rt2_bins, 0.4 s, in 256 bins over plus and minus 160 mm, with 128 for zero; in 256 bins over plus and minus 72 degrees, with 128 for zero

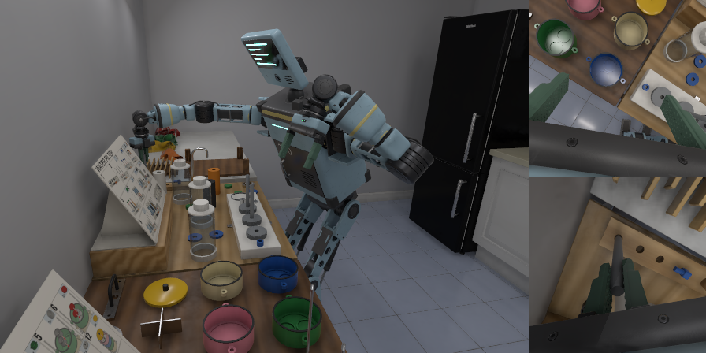R 607 -549 157, 1 -1 -100, -94 -34 0, 14. L 396 392 381, 44 -1 -90, 0 -100 1, 110. Base. Camera 959 1128 654, -50 -80 -33, -85 53 1

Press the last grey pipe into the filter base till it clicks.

0 111 158 190 128 128 128 240 128 128 128 128 128 128 0 128 128 128
